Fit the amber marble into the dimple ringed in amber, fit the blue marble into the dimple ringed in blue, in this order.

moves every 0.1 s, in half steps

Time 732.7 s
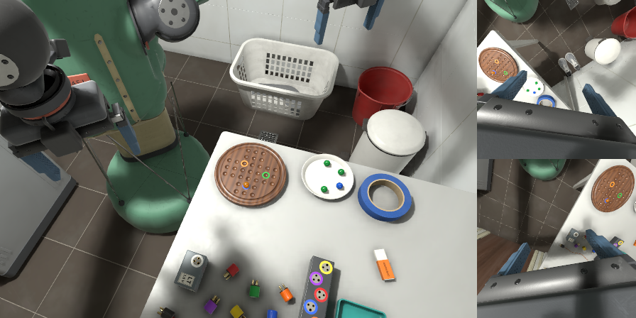C559 R443594307500600500593500537110e325560269 L552604391500600500593500537110e535551516

R498498501500500500460 L498496501
R505502503500500500460
R517510508500500500460
R536524513500500500460 L498498501
R559538518500500500460
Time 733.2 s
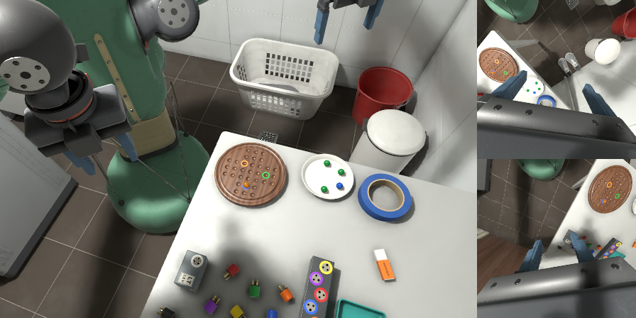C559 R448597308500600500593500537055e330561269 L552604391500600500593500537110e535551516

R575550524500500500475
R580556527e591514497
R584558528e595516500
R582560528499500498500e597522500
R580560525e594528502
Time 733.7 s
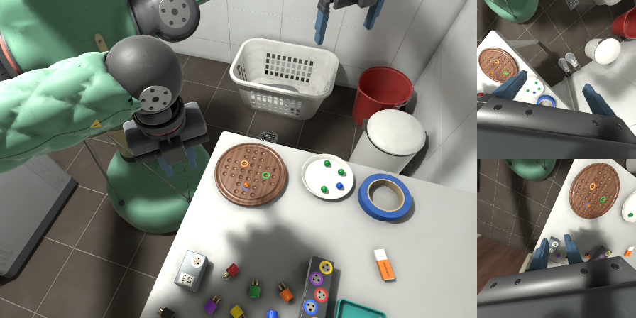C559 R473615315499600500593501537030e354564268 L552604391500600500593500537110e535551516

R580564525e593530506
R578568525e591534507
R575568524e588534510
R567572522
R559572520
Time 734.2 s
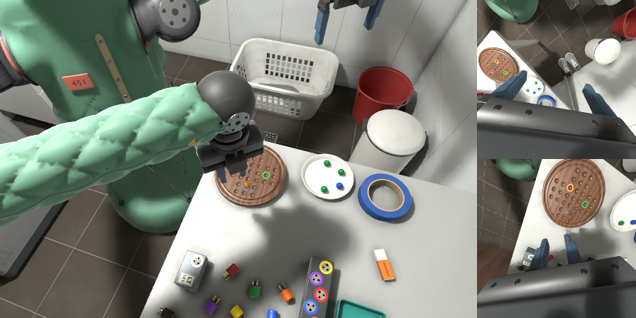C559 R494635321499600500593501537030e377572270 L552604391500600500593500537110e535551516

R542564514
R523548507
R509532504
R501516502 L496496501
R498506501
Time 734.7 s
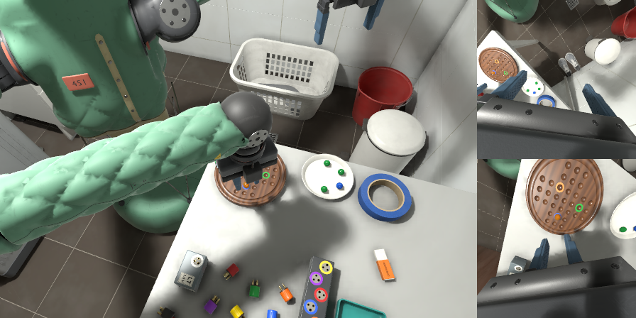C559 R499646323500600500593500537030e385579271 L552604391500600500593500537110e535551516

hold
hold
hold
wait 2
R496494501
hold
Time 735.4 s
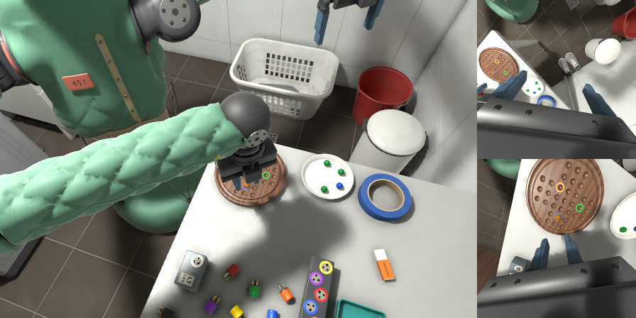C559 R499645323500600500593500537030e385579271 L552604391500600500593500537110e535551516

R496496501
hold
hold
R497502514
R498512526e519504507
R498534534e523514506
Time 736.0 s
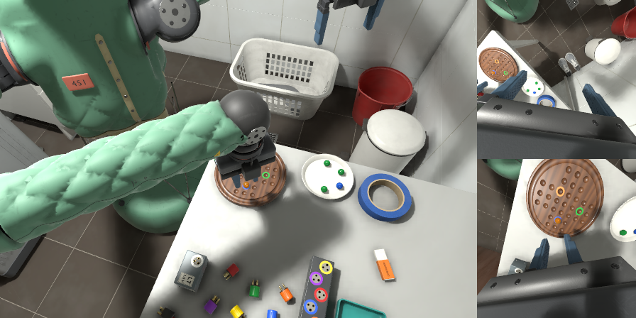C559 R499647325500600500593500537030e386579271 L552604391500600500593500537110e535551516

R498554534e526528502
R497558522e523536499
R498550510e517532498
R497536503e513524499
R497524503
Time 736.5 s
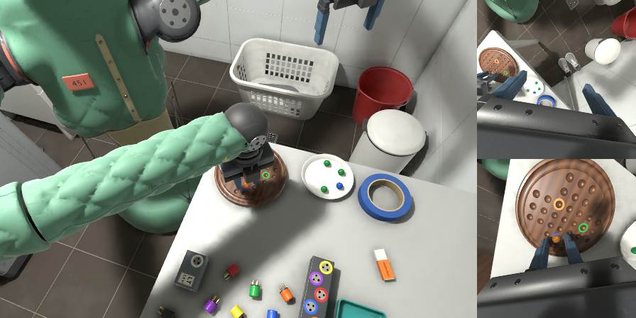C559 R499661330500600500593500537030e389585271 L552604391500600500593500537110e535551516

R498512501
R498506501
hold
hold
R498496500500500498481
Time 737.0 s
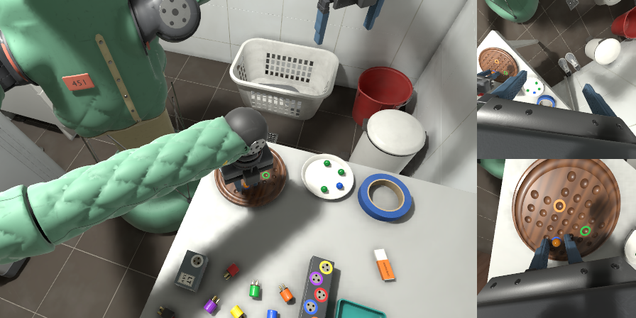C559 R499663330500600500593500537030e390587271 L552604391500600500593500537110e535551516

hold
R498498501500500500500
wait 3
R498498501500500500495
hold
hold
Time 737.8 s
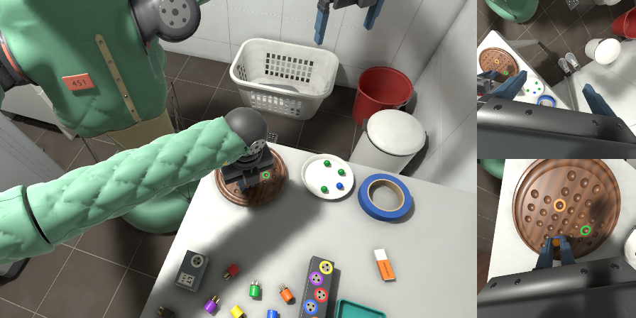C559 R499663330500600500593500537014e390587270 L552604391500600500593500537110e535551516

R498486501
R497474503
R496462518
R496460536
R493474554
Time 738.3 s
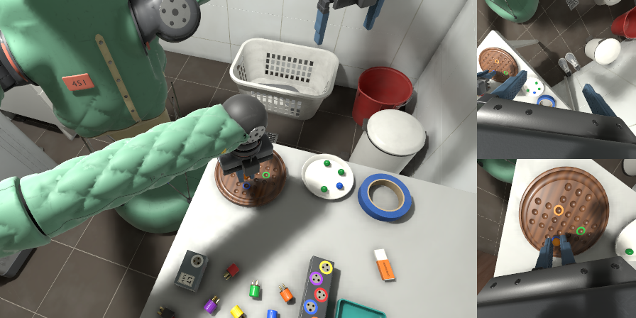C559 R499657334500600500593500537015e390583272 L552604391500600500593500537110e535551516

R493490564e533490518
R495502554e531496516
R496508536e522506509
R495510519e516514504
R497506505e512512503
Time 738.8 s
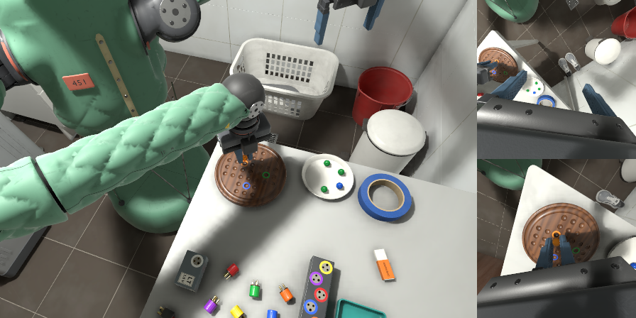C559 R498658346500600500593500537014e396582275 L552604391500600500593500537110e535551516

R498502501e504508499
Re508508502
hold
hold
hold
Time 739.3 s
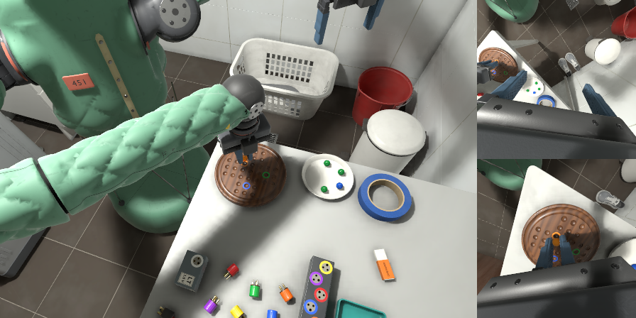C559 R498658346500600500593500537014e396582275 L552604391500600500593500537110e535551516

R498506501
R498516501
R498518501
R498516501
R496510501
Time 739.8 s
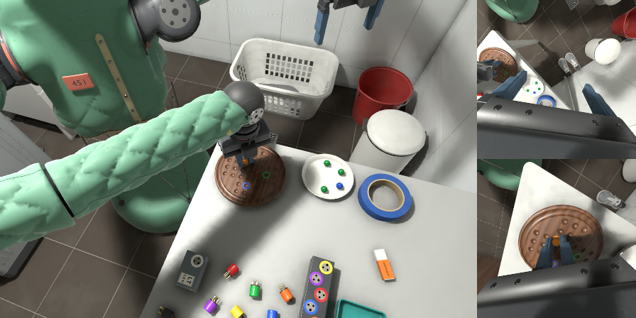C559 R498663346500600500593500537014e397585274 L552604391500600500593500537110e535551516

R496504499500500500511
R498500500
hold
hold
R498498501
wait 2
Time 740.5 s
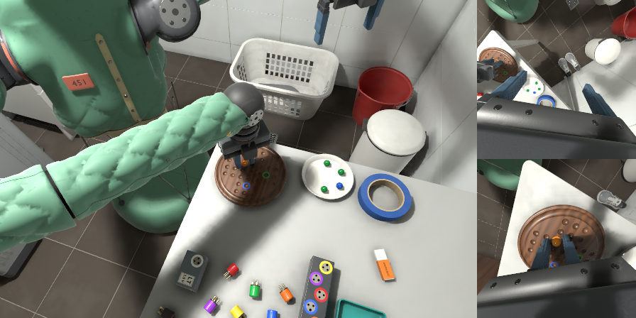C559 R498664346500600500593500537025e397585274 L552604391500600500593500537110e535551516

R498484501
R500470500
R513456497500496498500
R530450493500492500500e516486512
R557462485500490500500e540494524
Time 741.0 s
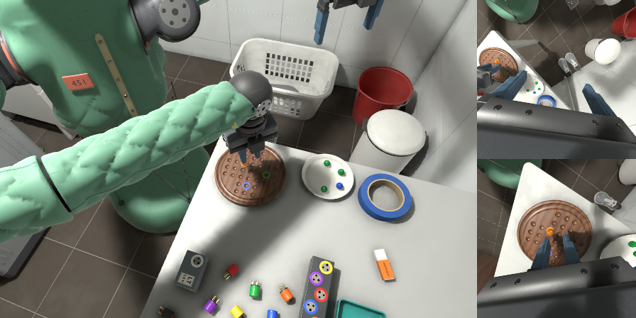C559 R503654345500600500591500541025e397582276 L552604391500600500593500537110e535551516

R581480478500488500500e553510527
R592492476500486500500
R594496477500486500500
R592498476499484498500
R594498475499484498500
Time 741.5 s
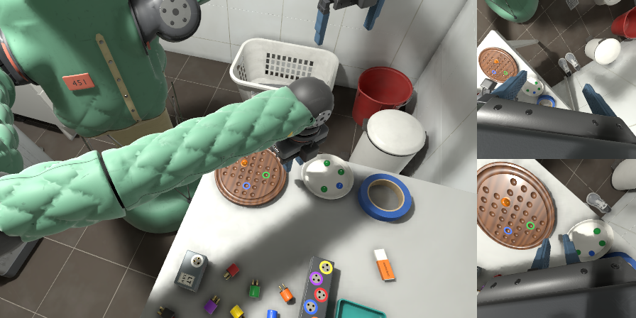C559 R529653337500600501585500553025e413586284 L552604391500600500593500537110e535550516

R592498475499484498500e571524548
R594498475499482498500e573522554
R585502479499484498500e570526553
R572510482499486498500
R546516486499486498500
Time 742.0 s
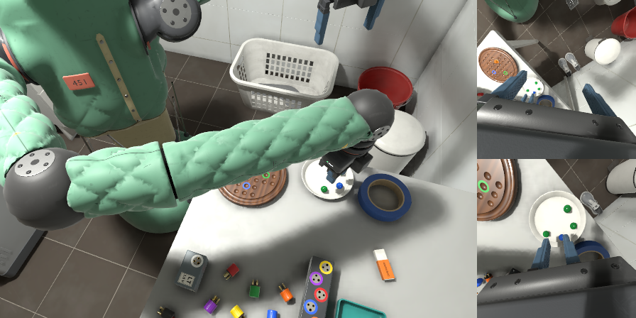C559 R552655331500600501576500565025e429592295 L552604391500600500593500537110e535550516

R527520492498486500500
R511514496498488500500
R502506499500490498500
R498502500500494498500
R498500501
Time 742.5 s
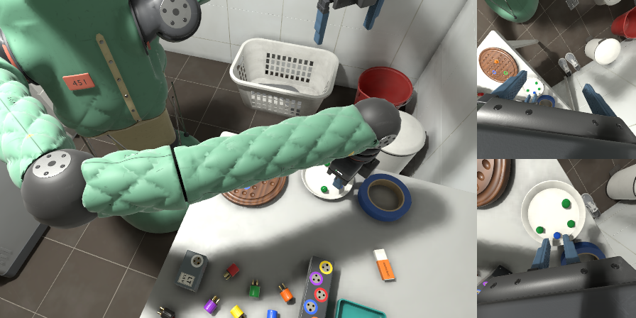C559 R555658330500600500570500572025e432595297 L552604391500600500593500537110e535550516

hold
R498498501
hold
hold
R498510501
R497522503
